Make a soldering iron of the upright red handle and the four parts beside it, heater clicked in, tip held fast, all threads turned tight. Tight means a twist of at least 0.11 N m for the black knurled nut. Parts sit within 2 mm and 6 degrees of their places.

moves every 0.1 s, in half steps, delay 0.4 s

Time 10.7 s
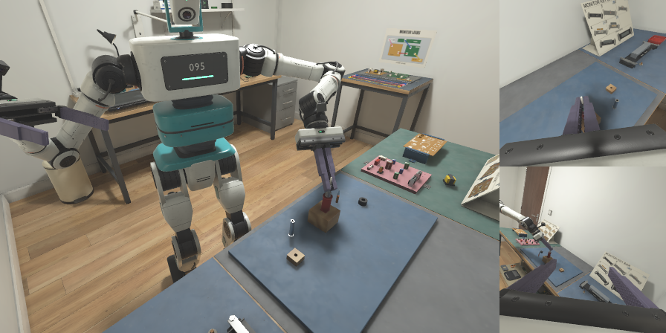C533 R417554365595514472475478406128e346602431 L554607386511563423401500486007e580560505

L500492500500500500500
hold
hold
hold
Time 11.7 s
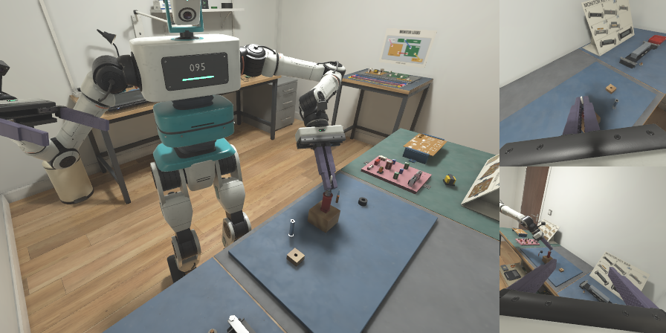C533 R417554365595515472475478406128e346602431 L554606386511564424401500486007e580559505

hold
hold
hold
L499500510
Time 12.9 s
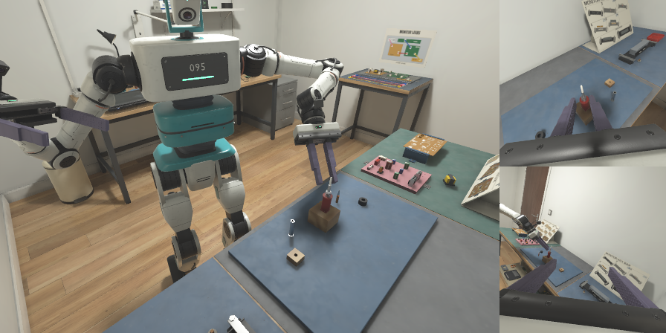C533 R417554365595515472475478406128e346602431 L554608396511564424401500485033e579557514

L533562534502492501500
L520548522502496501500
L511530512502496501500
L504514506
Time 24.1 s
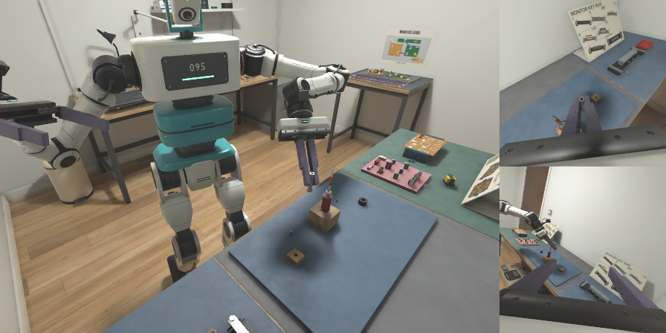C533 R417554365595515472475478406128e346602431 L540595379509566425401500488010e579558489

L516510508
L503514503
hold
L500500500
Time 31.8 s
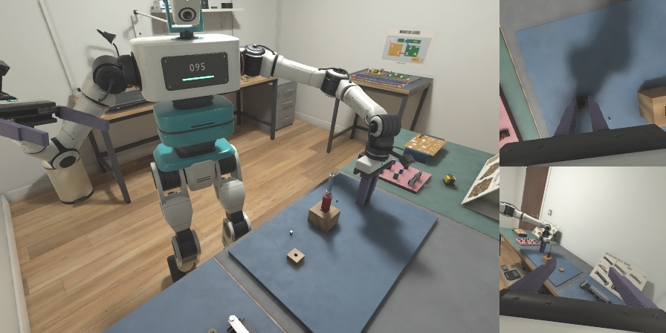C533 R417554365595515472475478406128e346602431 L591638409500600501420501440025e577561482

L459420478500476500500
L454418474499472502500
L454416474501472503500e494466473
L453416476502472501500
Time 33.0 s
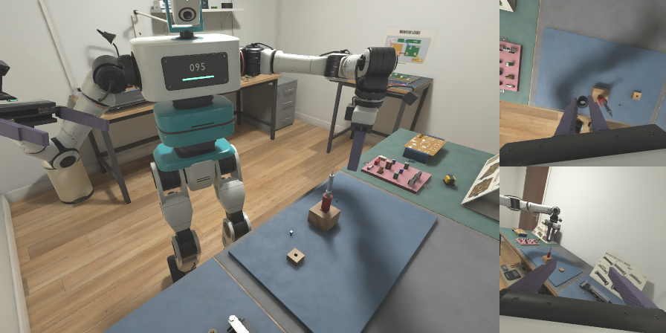C533 R417554365595515472475478406128e346602431 L569594397500600500456500410025e574545470

L486520491
L498514499
hold
hold
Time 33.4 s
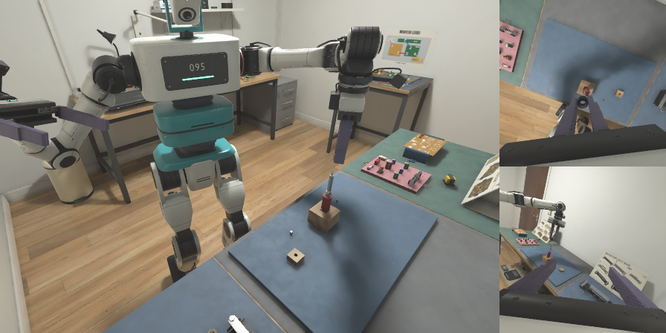C533 R417554365595515472475478406128e346602431 L556586390500600500469501405025e569536461

hold
L498510499
L499522497
L501530498
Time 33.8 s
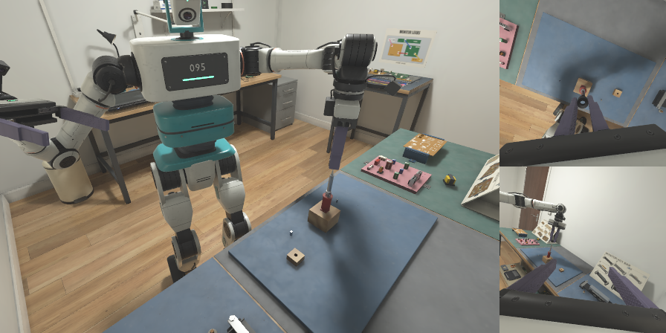C533 R417554365595515472475478406128e346602431 L554589389500600500470500404025e569537461

L500532500
L500530500
L500528500
L502520501
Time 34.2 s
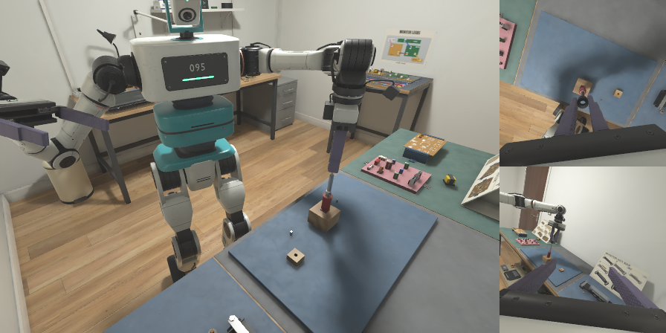C533 R417554365595515472475478406128e346602431 L554591388500600500470500404025e569538461

L502512501
L500510500
L500508500
L500506500
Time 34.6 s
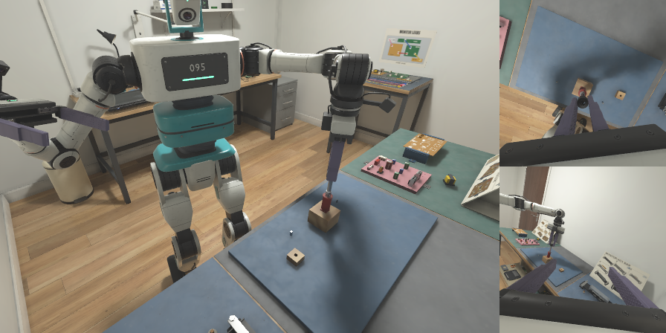C533 R417554365595515472475478406128e346602431 L554598388500600500470500405025e569541461

hold
L500500500
hold
L500500500
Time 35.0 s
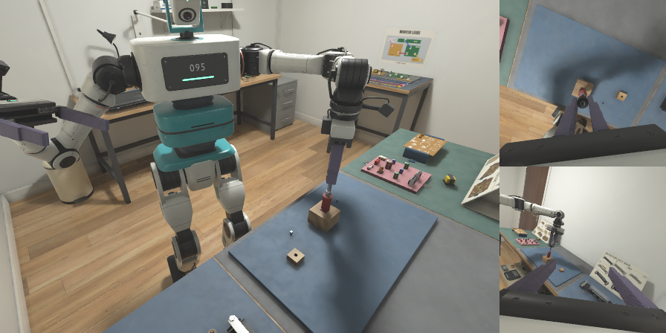C533 R417554365595515472475478406128e346602431 L554600388500600500470500405025e569543461

L500508500
L500520500
L500532500
L500536500
L502532501
L502526501
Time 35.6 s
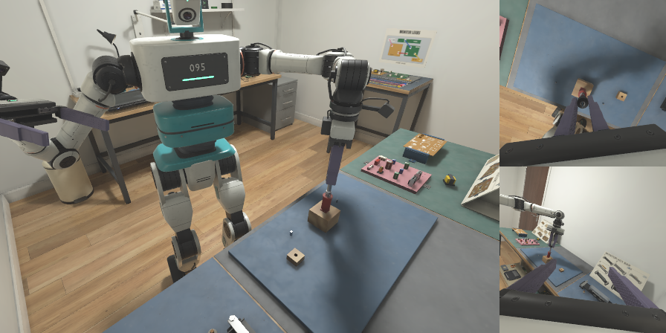C533 R417554365595515472475478406128e346602431 L554601388500600500470500405025e569543461

L500520500
L500516500500506500500
L500508500500544500500
L500504500500584500500
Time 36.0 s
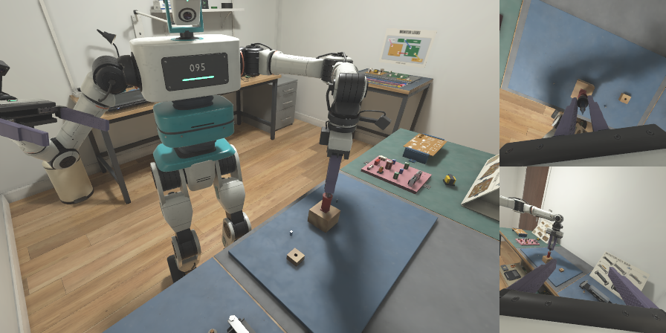C533 R417554365595515472475478406128e346602431 L554607388500600500470500405025e570546462

L500504500500602500500
L500504500500606500500
L500504500500608500500
L500504500500608500500
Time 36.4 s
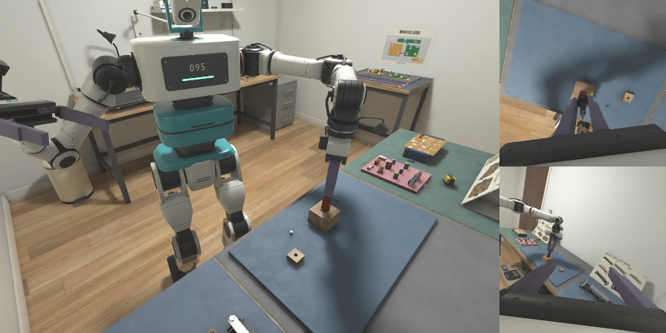C533 R417554365595515472475478406128e346602431 L554611389500600500458500409025e570547462

L500504500500606500500
L500504500500606500500
L500504500502608501500
L500504500502608501500
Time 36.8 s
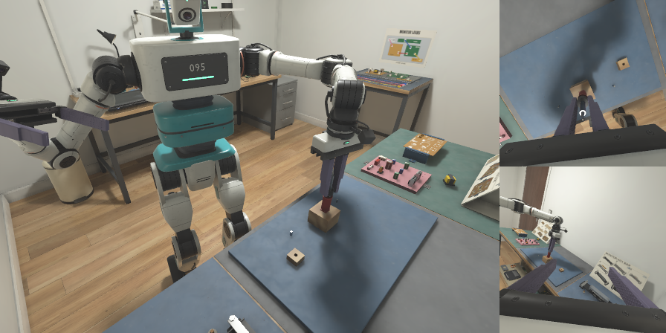C533 R417554365595515472475478406128e346602431 L554611389500600500406500465025e570547462

L500504500500606500500
L500504500500606500500e501494503
L500504500502608501500
L500504500502608501500
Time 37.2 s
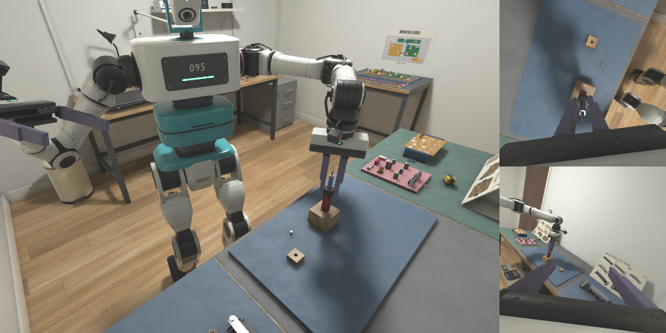C533 R417554365595515472475478406128e346602431 L554611388500600500409500542025e570547462

L500504500500606500500
L499504502500606500500
L500504500500606500500
L500504500502606501500
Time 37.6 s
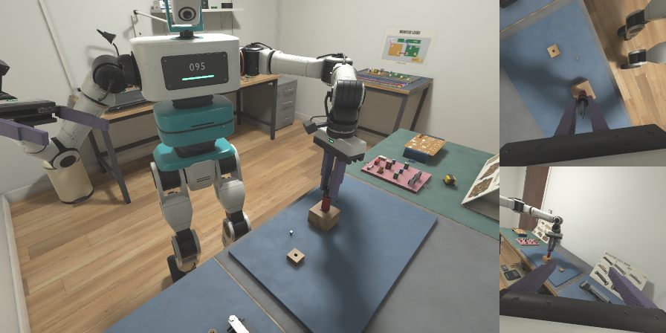C533 R417554365595514472475478406128e346602431 L554611388500600500467500594025e570546462

L500504500502606501500
L500504500500608500500
L500504500500608500500
L500504500500600500500
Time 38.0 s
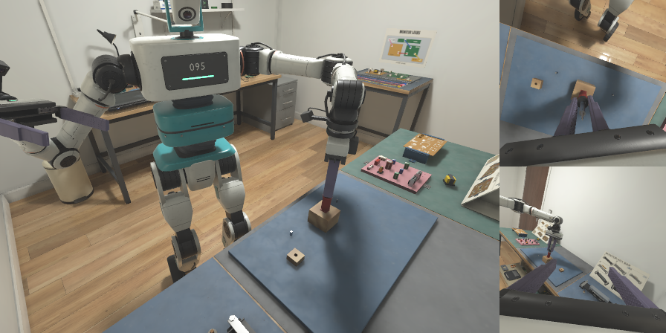C533 R417554365595515472475478406128e346602431 L554611389500600500544500590025e570547462

L500504500500562500500
L500504500500522500500
hold
hold
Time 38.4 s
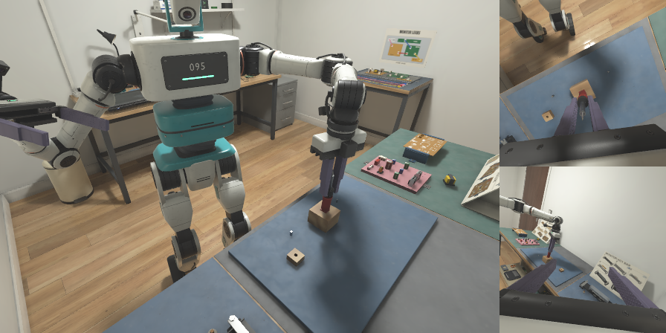C533 R417554365595515472475478406128e346602431 L554611389500600500595500531025e570547462

L500504500500500500510
L500504500500500500509
hold
hold
L500500500
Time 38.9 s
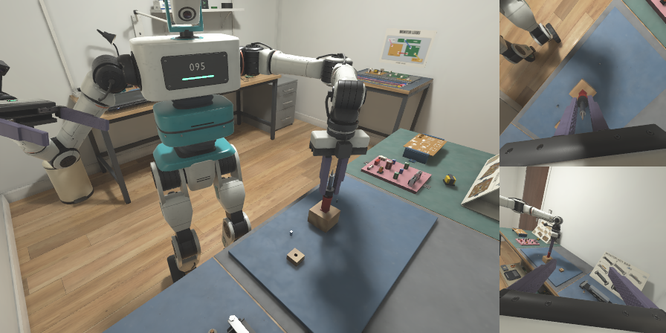C533 R417554365595515472475478406128e346602431 L554611389500600500600500504025e570547462

hold
L500500500500476500500
L500500500501432498500
L500500500501402498500
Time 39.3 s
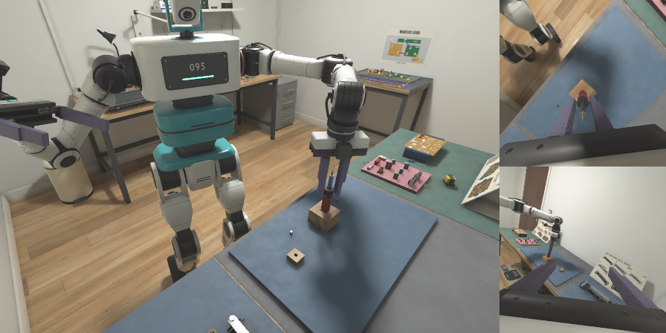C533 R417554365595515472475478406128e346602431 L554612389500600500600500504034e570547462

Re498500499 L500500500500394500500e500494500
L500500500500392500500
L500498500500392500500
L500500500500394500500
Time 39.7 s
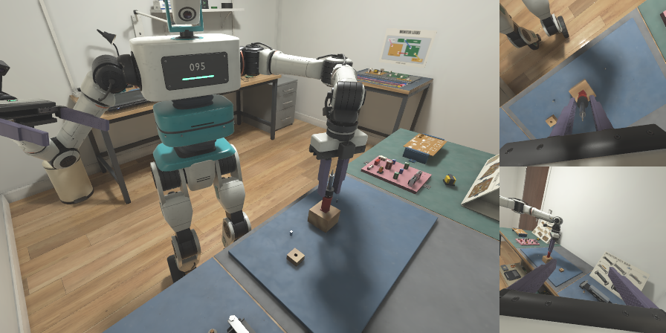C533 R417554365595515472475478406128e346602431 L554612389500600500593499536034e570547462

L500500500500392500500
L500500500498392499500
L500500500498392499500
L500500500500392500500
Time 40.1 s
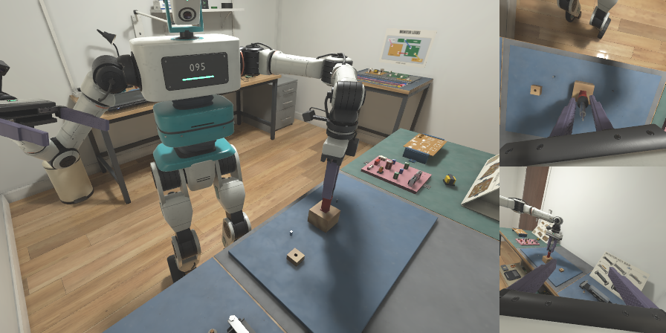C533 R417554365595515472475478406128e346602431 L554612389500600501538499592034e570546462

L500500500500392500500
L501500498500392500500
L500500500500394500500
L500498500500394500500
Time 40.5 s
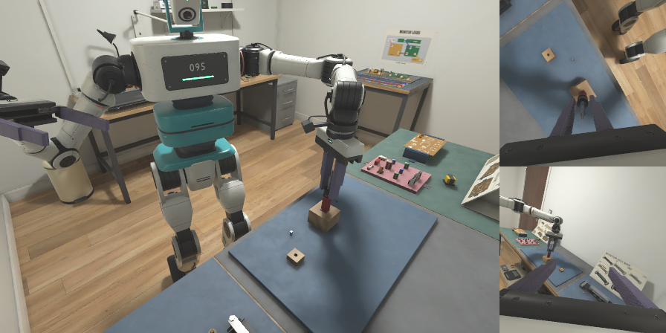C533 R417554365595515472475478406128e346602431 L554612389500600500459500591034e570547462

L500498500500392500500
L500500500500392500500e501496503
L500502500501392498500
L500500500501392498500
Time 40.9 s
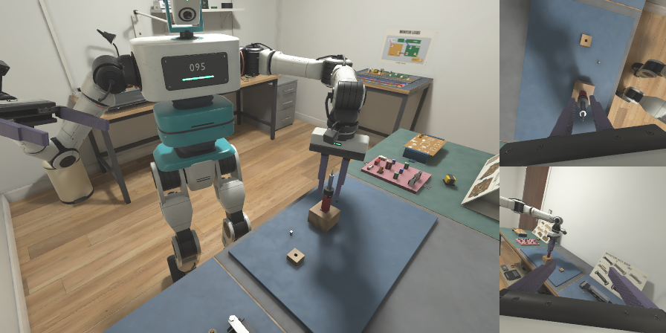C533 R417554365595515472475478406128e346602431 L554612389500600501406500534034e570547462

L500500500498392499500
L500500500498392499500
L500500500500392500500
L498500499502394501500
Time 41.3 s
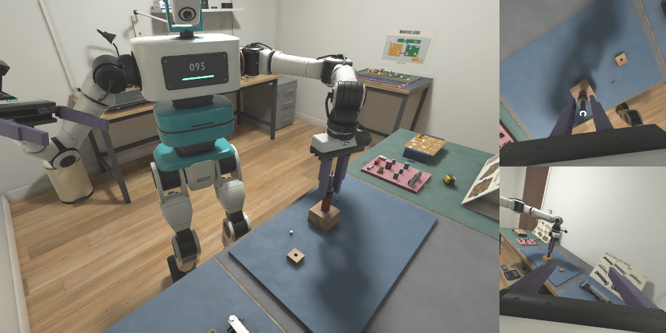C533 R417554365595515472475478406128e346602431 L554612389500600501411500455034e570547462

L500500500500394500500
L500500500500392500500
L500500500500392500500e501494503
L500500500500392500500
